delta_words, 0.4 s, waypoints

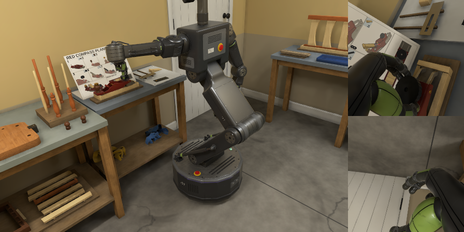R 302 1009 1933, -12 -4 99, -20 98 2, 70, tips 15 5 124, 24 89 125, 6 90 126, -10 40 66, -22 39 60. L -372 580 1671, 0 100 -2, 4 -2 -100, 47, tips 15 -18 125, 24 -80 125, 6 -80 125, -10 -42 56, -22 -42 51. Base. Camera 1443, -3 48 88, 100 7 0

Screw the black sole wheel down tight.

R away 1 tipaway 0 close 1t500500500i500500500m500500500r500500500l500500500 L left 2 cw 39 tipright 1 close 14t499487498i499505500m500506499r500499499l500500500 B500500500
